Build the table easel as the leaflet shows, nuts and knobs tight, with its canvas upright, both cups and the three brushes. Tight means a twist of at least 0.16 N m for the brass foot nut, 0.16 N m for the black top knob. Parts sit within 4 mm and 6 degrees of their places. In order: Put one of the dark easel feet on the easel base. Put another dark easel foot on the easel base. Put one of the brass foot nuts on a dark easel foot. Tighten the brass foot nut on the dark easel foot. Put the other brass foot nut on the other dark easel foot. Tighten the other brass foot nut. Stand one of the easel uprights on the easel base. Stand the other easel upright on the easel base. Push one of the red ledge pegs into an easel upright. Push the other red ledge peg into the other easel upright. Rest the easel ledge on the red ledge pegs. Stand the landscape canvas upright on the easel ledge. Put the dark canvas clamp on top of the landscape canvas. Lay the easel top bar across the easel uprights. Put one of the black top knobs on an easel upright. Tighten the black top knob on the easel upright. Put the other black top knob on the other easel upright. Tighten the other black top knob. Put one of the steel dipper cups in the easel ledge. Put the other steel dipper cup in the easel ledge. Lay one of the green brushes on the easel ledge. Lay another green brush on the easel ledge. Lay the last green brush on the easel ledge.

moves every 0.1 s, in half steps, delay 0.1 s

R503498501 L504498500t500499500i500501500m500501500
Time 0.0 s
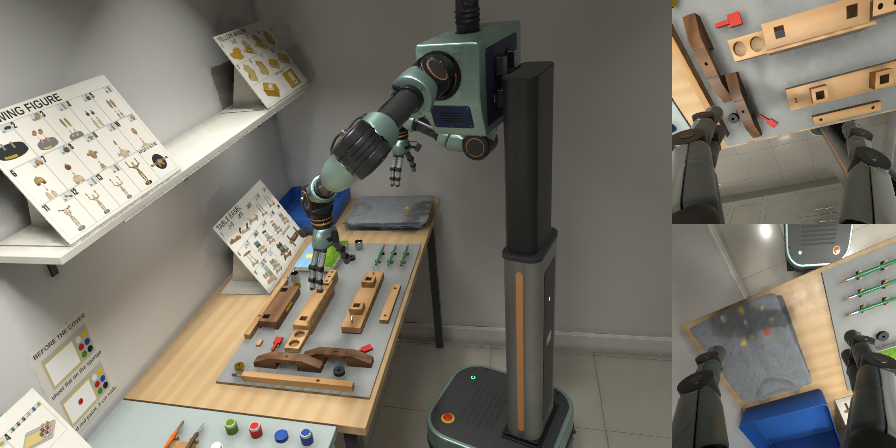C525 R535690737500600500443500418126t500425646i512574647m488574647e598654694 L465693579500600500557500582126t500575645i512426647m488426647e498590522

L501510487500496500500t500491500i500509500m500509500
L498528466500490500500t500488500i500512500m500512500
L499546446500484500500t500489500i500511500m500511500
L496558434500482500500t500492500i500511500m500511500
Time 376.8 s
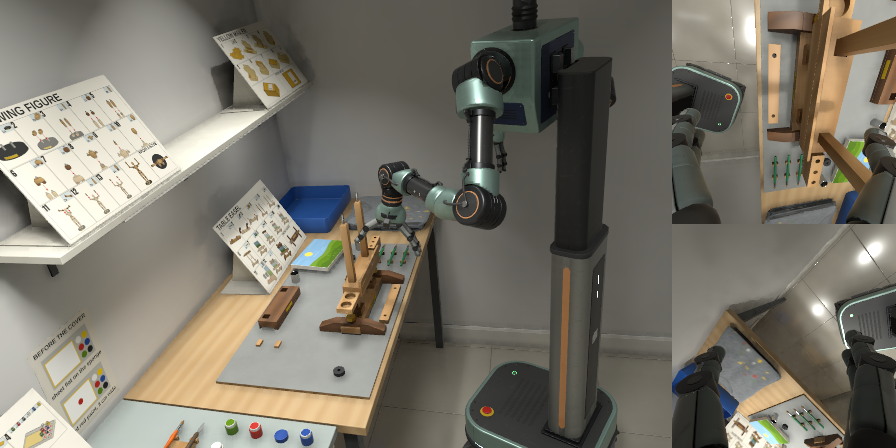C525 R616689747482596522550528418126t500424645i512574647m488574647e703631713 L507697612481598503406481529126t500595632i512403633m488404633e562642544

Lt500503497
Lt500502497
L508500503502498499500t500496503i500505503m500505503
L528504514506492493500t500495504i500511507m500511507
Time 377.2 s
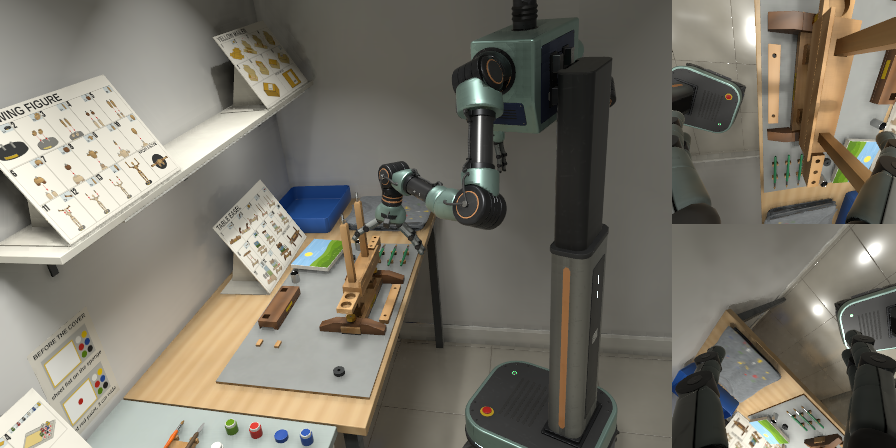C525 R616689747482596522550528418126t500424645i512574647m488574647e703631713 L507697612481598503406481529126t500601627i512398629m488398629e562642544

L552508530510486487500i500506503m500505503
L569510549514482483500t500496504i500505503m500505503
L570510566519482483500t500496504i500503502m500503502
L550506581523488488500t500501500i500501500m500499499
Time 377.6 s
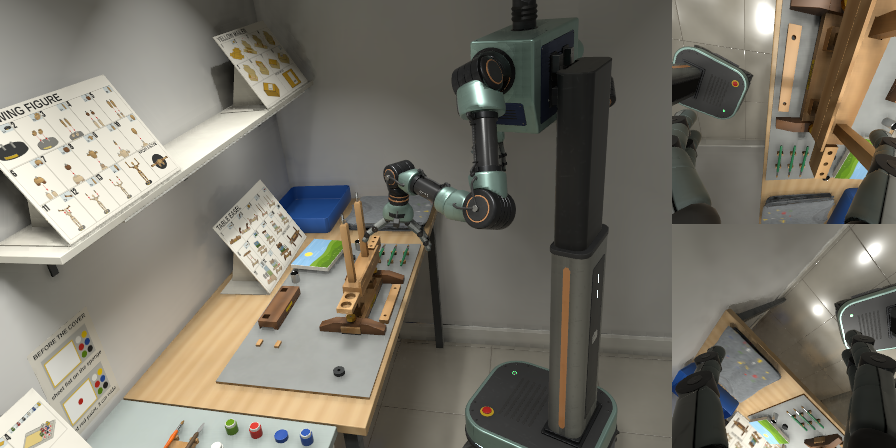C525 R615689747482596522550528418126t500424645i512574647m488574647e703631713 L518699620490599510402488518126t500596631i512406634m488406634e575650554

L529500592523492492500t500496503i500505503m500503502
L509496601524498496500t500498502i500501501m500502501
L498494601524500500500t500493504i500502501
L493494586520502502500t500499500i500499499
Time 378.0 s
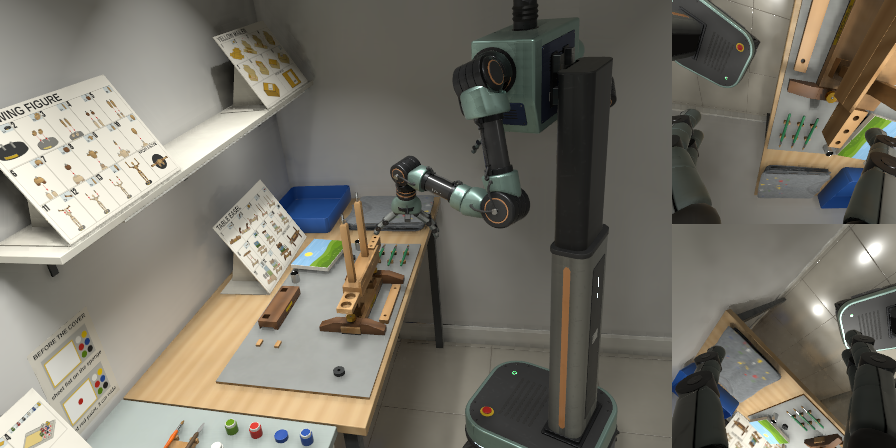C525 R616689747482596522550528418126t500424645i512574647m488574647e703631713 L523699641494596526401491512126t500593634i512409636m488408635e585656574

L494494568516502502500
L498496536509500501500t500502499i500499500
hold
hold
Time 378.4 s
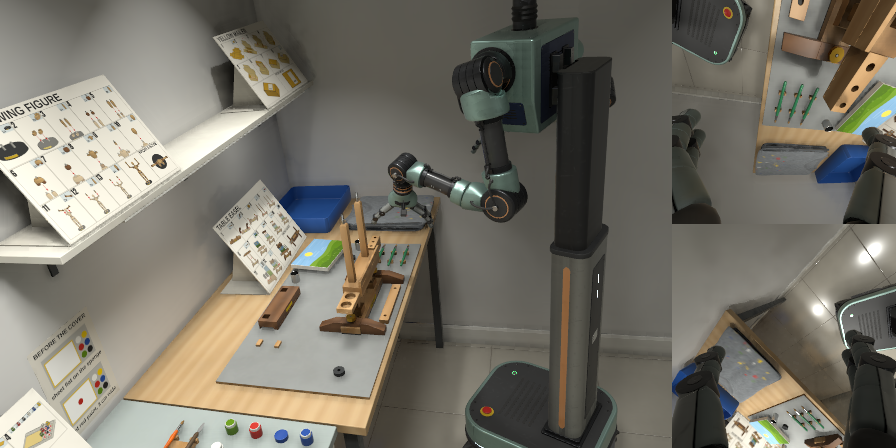C525 R616689747482596522550528418126t500424645i512574647m488574647e703631713 L522698653493594535401489511126t500592634i512409635m488409636e586657582

hold
hold
hold
B504500499
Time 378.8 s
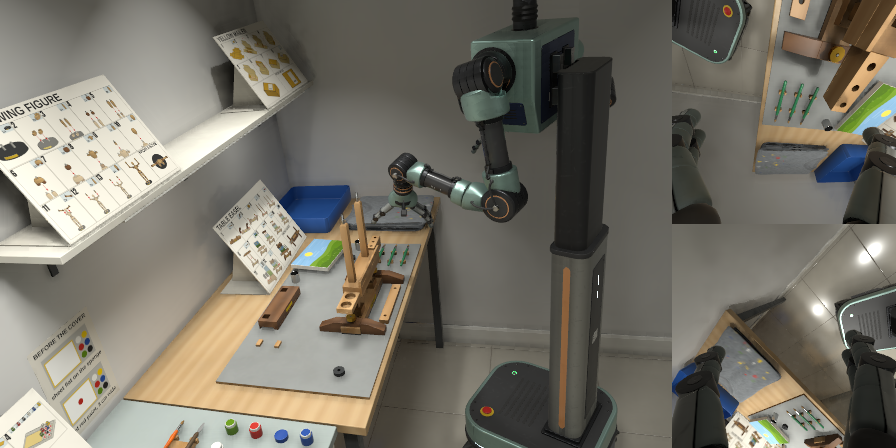C525 R616689747482596522550528418126t500424645i512574647m488574647e703631713 L523698653493593535401489511126t500592634i512409636m488409636e587657582

B515501497
B529502495
L491502504500500500500 B542503492
B553503490
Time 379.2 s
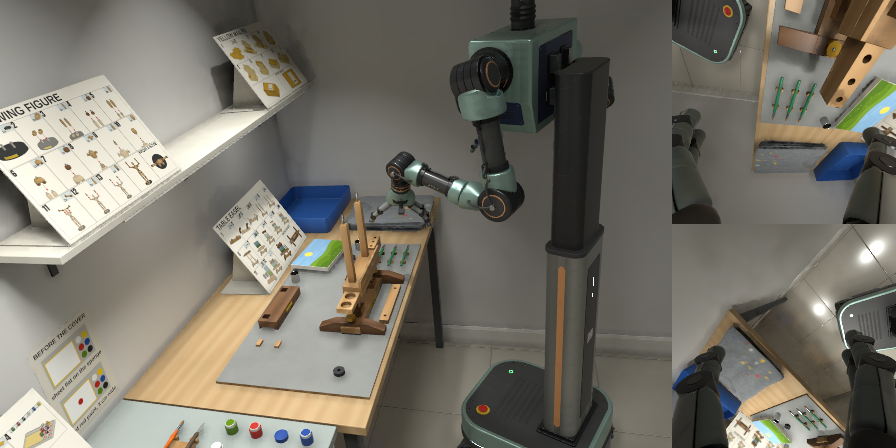C525 R614689750482596523549529418126t500424645i512574647m488574647e699631716 L520698656493593535401488512126t500592634i512409636m488409636e582657586

B560503489
B562503489
B560503489
B554503490
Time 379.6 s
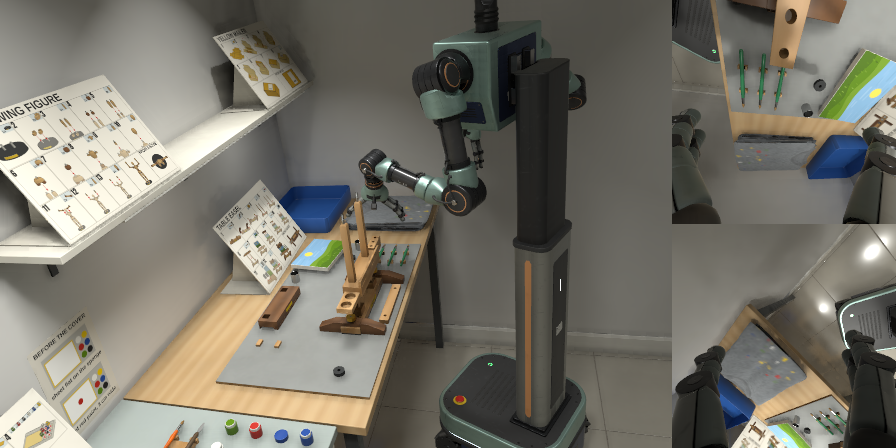C525 R596690766483596523547528416126t500424645i512574647m488574647e682631728 L499698675494593535402489515126t500592634i512409636m488409636e561657602

B544502492
B530502494
B516501497
hold
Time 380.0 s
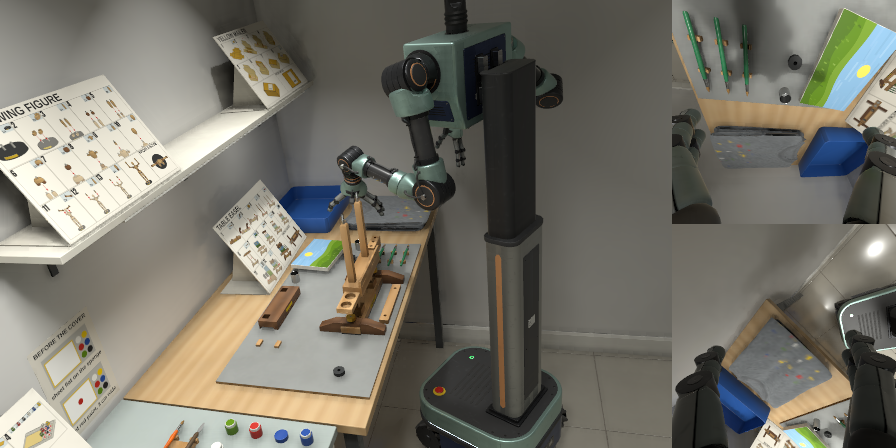C525 R584690779484596523545528415126t500424645i512574647m488574647e670631739 L485699690496594535402489517126t500592634i512409636m488409636e546657614

hold
hold
L498500501
hold
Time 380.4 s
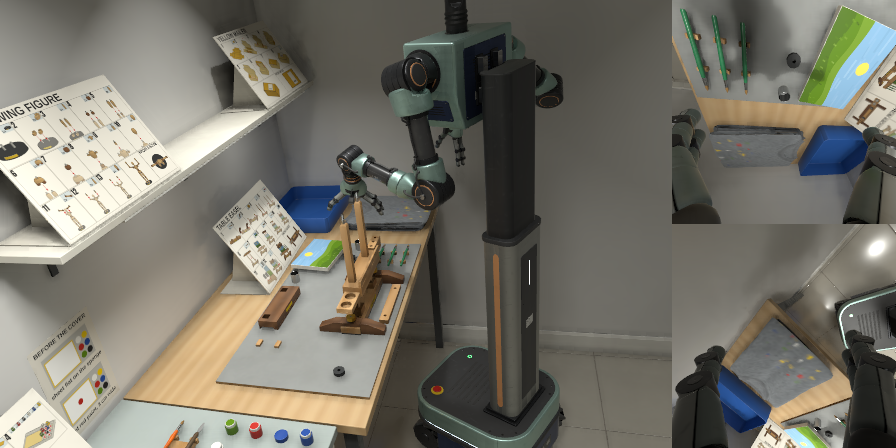C525 R585689778484596524545529415126t500424645i512574647m488574647e669631739 L486698690495593536402488517126t500592634i512409636m488409636e545657615

hold
hold
hold
hold
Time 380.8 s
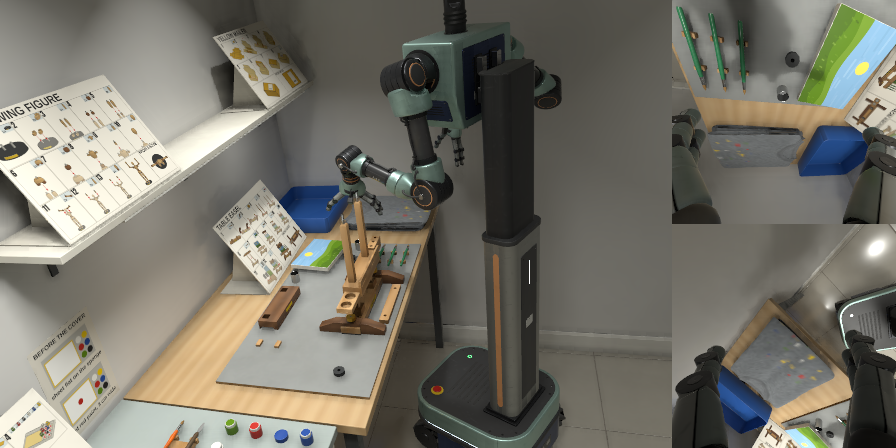C525 R584690779484596523545528415126t500424645i512574647m488574647e668631739 L484698691495593535402489517126t500592634i512409636m488409636e544657616

L475516502494504501500
L445538509485508500500
L423552514480512498500
L413558516478514499500
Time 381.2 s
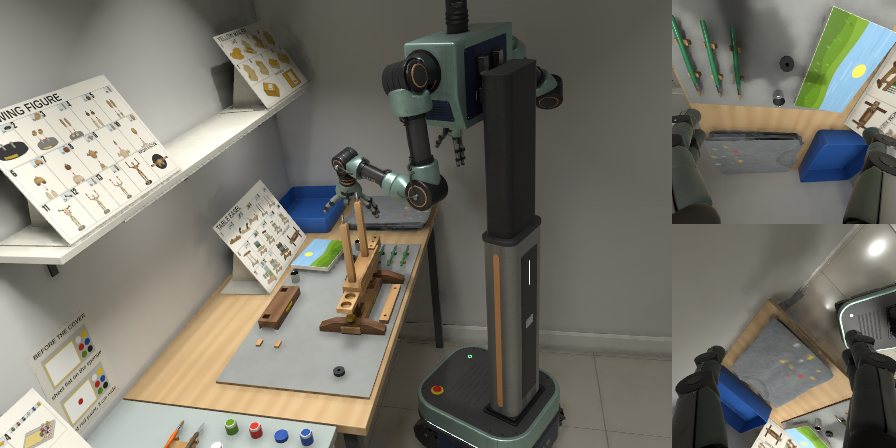C525 R584689779484596523545528415126t500424645i512574647m488574647e669631739 L478704692497596529403490522126t500592634i512409636m488409636e533659621

L410558515476514500500
L414558513476514500500
L417556514477514501500
L423554514478512501500
